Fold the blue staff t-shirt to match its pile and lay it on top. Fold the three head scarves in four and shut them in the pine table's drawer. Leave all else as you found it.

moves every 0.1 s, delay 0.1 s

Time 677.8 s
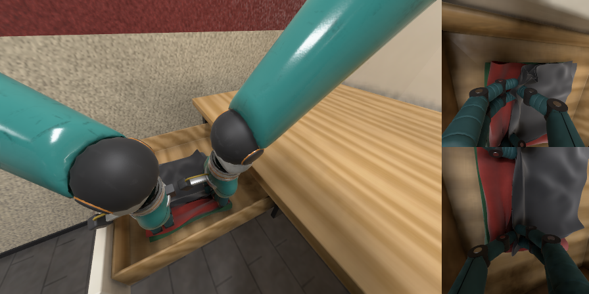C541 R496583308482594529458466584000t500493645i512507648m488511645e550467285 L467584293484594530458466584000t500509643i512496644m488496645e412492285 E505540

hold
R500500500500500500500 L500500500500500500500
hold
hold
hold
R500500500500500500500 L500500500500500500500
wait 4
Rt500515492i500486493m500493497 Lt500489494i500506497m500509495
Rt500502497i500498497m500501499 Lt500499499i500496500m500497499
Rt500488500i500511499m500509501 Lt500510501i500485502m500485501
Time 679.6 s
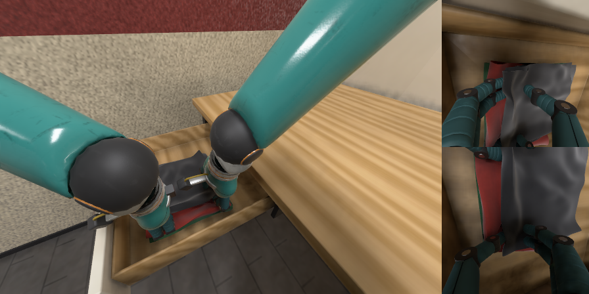C541 R495583308481594529458466584027t500477645i512522646m488521647e550468285 L467584293484594530458466584028t500523645i512479646m488478646e412492285 E505540

Rt500496500
Rt500498500
Rt500500501
hold
Rt500501501
hold
Rt500501500
Rt500501500
Rt500501500
Rt500501500
Rt500501500
R503500499499500499500t500501500 L500500498499500499500
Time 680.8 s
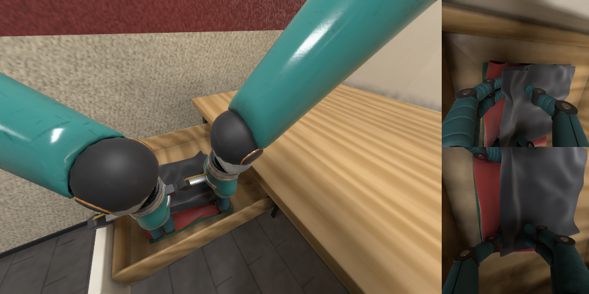C541 R495583308481594528458466584029t500476646i512522646m488522647e550468285 L467584293484594530458466584029t500524645i512478646m488477647e412492285 E505540

R508499498498500497500e502497500 L500499495498499499500
R510497495495500496500e504495501 L501496492495499497500
R510494492492501495500e504492501 L504492490491499495500
R506489491492500496500e507492501 L504488491491499495500
R503484493494500497500e508490500 L503484494494500497500
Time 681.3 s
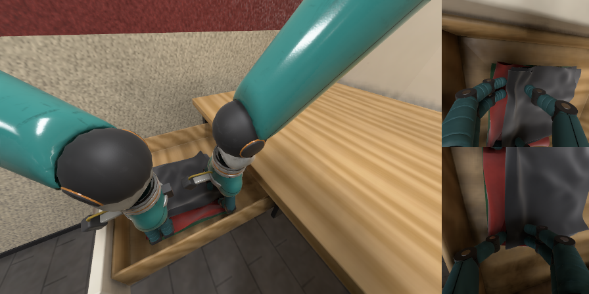C541 R499582305487597522457475586028t500477645i512522646m488522647e551465286 L468582290488597523456475586029t500524645i512478646m488478647e409491285 E505540

R502482496496500498500 L502483496497500499500
R500481498498500499500 L501482499498500499500
R500482499 L500481500
R500481500500500500500 L500481500500500500500
R500481501501500500500 L500482500501500501500
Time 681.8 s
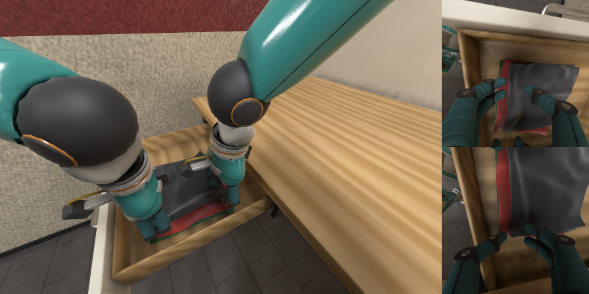C541 R500573303490598515456482588028t500477646i512522646m488522647e555458285 L469572288492598516455482587029t500524645i512478646m488478647e406484285 E505540

R499482500 L501481500501500501500
R499482500501500501500 L500481500501500501500
R500481500e502482498 L499482500501500501500
R500482500501500501500 L499482501501500501500
R499481501502500501500 L500481502501500501500
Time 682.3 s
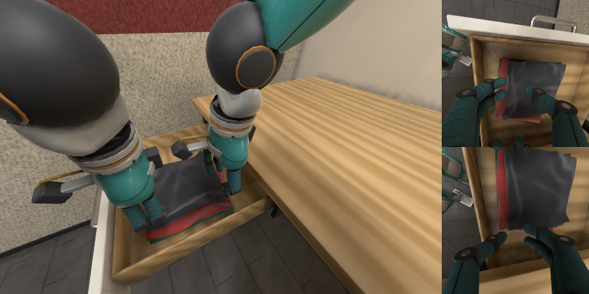C541 R500562303489598517456480587028t500477646i512522646m488522647e557450285 L469562288491598518455479587029t500524645i512478646m488478647e405478286 E505540

R499481502 L500481502502500500500
R499482502501500500500 L499481502
R498482502501500500500 L499482502501500501500
R498482502501500500500 L499482502
R499485502 L499485502
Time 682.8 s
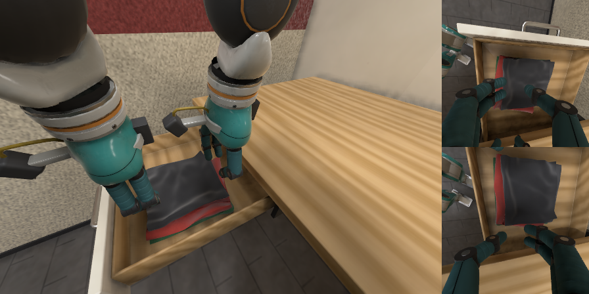C541 R499551304488597520456477587028t500477646i512522646m488522647e559442283 L468551289490597521456477586029t500524645i512478646m488478647e404471287 E505540

R499489502501500501500 L499489502
R499494501 L500494501501500500500
R500498501500500500500
L500500500
hold
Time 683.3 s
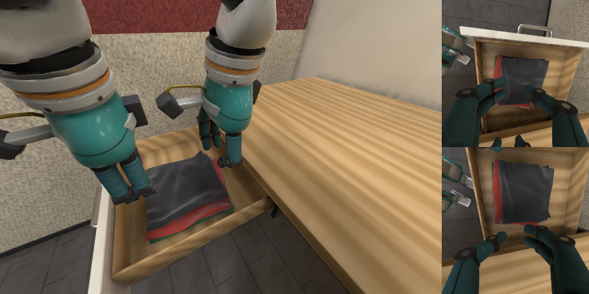C541 R499546305487597521456476587028t500477646i512522646m488522647e560438282 L468546290489597522456476586029t500524645i512478646m488478647e404467287 E505540

R500500500
L499500500499498500500
L498500500499495499500
R500499500 L497500500498492497500
R501499500 L495500499497488496500
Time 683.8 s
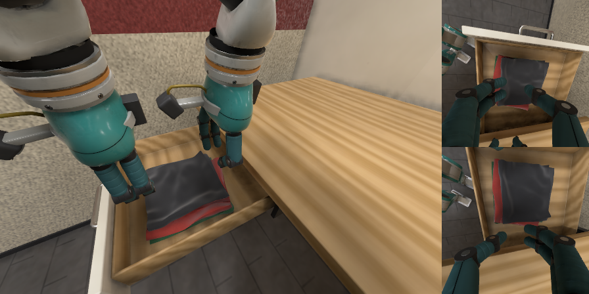C541 R499546305487597521456476587028t500477646i512522646m488522647e560438282 L468546289489597520451477584029t500524645i512478646m488478647e403467286 E505540

R502498500 L494500499496485495500
R503498499499500500500 L493500499496485495500
R503498499 L493500499496485495500
R503499499e501496499 L493500498497485495500
R504498499 L492500499497485495500
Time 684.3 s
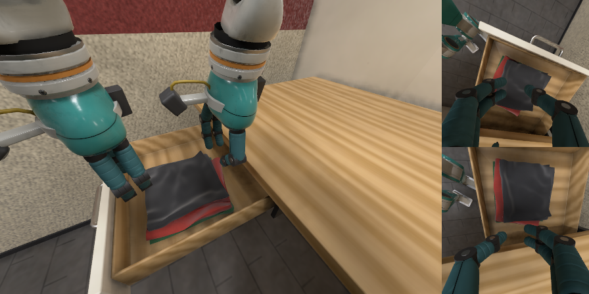C541 R500545305487597520456476587028t500477646i512522646m488522647e562438282 L464546289494599511428488568029t500524645i512478646m488478647e396468282 E505540

R505498498 L492500499496485495500
R506498498 L491500499496485495500
R506498498 L491501499496485495500
R507497498499500500500 L491501500496485495500
R507497498 L491500500496485495500
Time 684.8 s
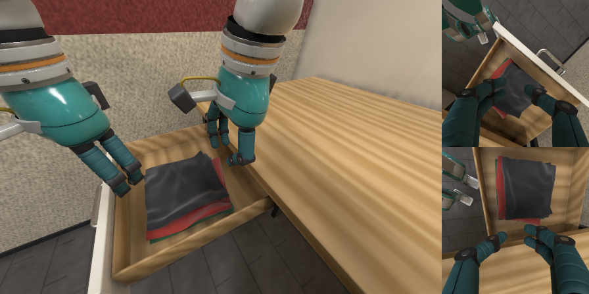C541 R504544304487597520456477587028t500477646i512522646m488522647e565435281 L459546288503600502409501542029t500524645i512478646m488478647e387468275 E505540

R508497498 L490500499497485495500e486494487
R509497497 L490500499497485495500
R509497497 L490500499496485495500
R509497498 L489501500496485495500
R510497497 L489501500497485495500
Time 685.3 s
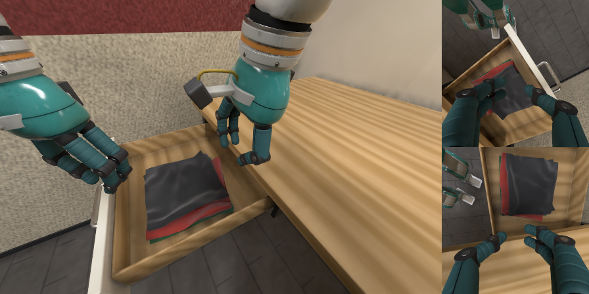C541 R509542302487597519456477587028t500477646i512522646m488522647e569433280 L454546287512599498402513514029t500524645i512478646m488478647e379465267 E505540

R511497497499500500500 L489500499497485495500
R511496497 L490500499496485494500
R511496496 L489501500496485495500
R512497496e508493495 L488501500496485495500
R512497495 L488500499496485495500
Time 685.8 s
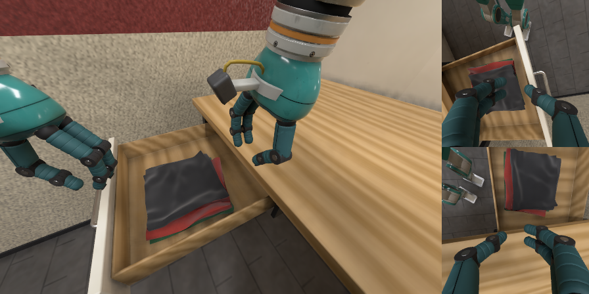C541 R514540301487597519456478587028t500477646i512522646m488522647e574431278 L449546287522597496403521487029t500524645i512478646m488478647e373464260 E505540

R512496496 L488500499497485495500
R512497496 L488501499497485495500
R513496496499500500500 L488501500496486495500
R513496495 L488501500496486495500
R514496496 L488501499496485495500
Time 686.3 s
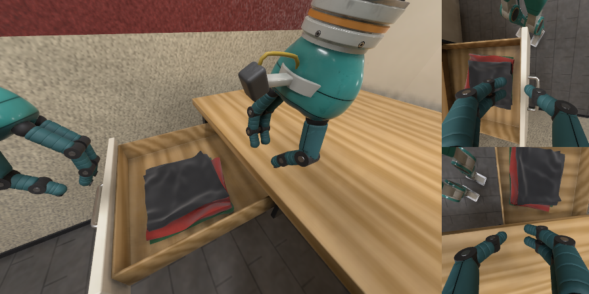C541 R521538298487598518456478587028t500477646i512522646m488522647e580429275 L443547287533594497414528459029t500524645i512478646m488478647e368460251 E505540

R514496495 L488500499497485495500
R514496494 L488501499497485495500
R514496494 L488501500496485495500
R514496495 L487501500496485495500
R514496495499500500500e511494492 L487501499497485495500
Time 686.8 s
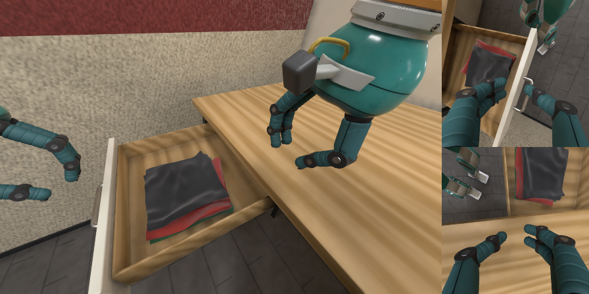C541 R530536295487598518456478587028t500477646i512522646m488522647e589426271 L435547287543590502435532431029t500524645i512478646m488478647e364456241 E505540

R515496494499499500500e511493491 L488502498500489494500
R516495492e517498489 L488504498506496493500
R519495491500499499500e524502487 L486507499511502492500
R520496489e525504486 L486512499513504492500
R522496488499499499500e523500484 L486516500513504493500
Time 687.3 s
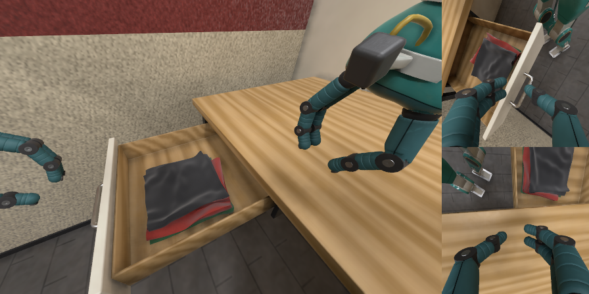C541 R539534291488598517455479587028t500477646i512522646m488522647e597425266 L429550286553584514445546431029t500524645i512478646m488478647e363453234 E505540

R522495488499498499500e525502482 L486517500512504494500
R521495488e528507480 L486518500512504495500
R519496488500499499500e524505481 L488518500511504495500
R518496489500499499500e517501482 L489516501510504495500
R518497489499499499500e518506482 L490517501509503496500e496527486
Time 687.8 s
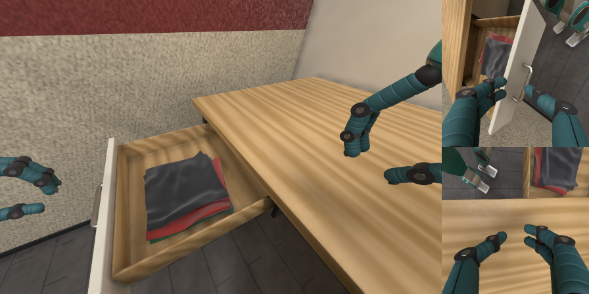C541 R550531285489598516452480586028t500477646i512522646m488522647e611427255 L422559287563573527447566446029t500524645i512478646m488478647e361458230 E505540

R519496488499499499500e523508477 L489518501509503496500e495534479
R522496487500499499500 L487521499510503495500e496538476
R524495486500499499500e523507469 L486522500511503494500e499544475
R525495485e524511465 L485525501511504494500e504549474
R521495487500499499500 L487520501510503495500e506542478
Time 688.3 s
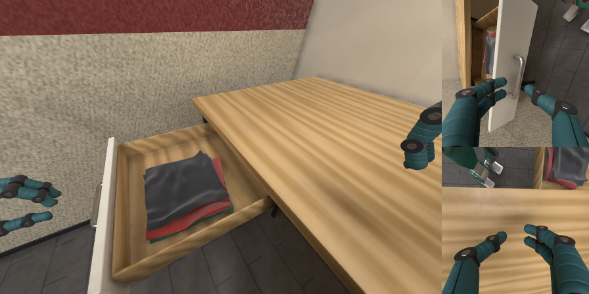C541 R563528278490598515451482585028t500477646i512522646m488522647e623430242 L416569288572560535451579464029t500524645i512478646m488478647e359477219 E505540

R515498490 L492515499507502497500e506529486
R508499495 L496509500504501499500e504516493
hold
R501500500 L500501500
hold
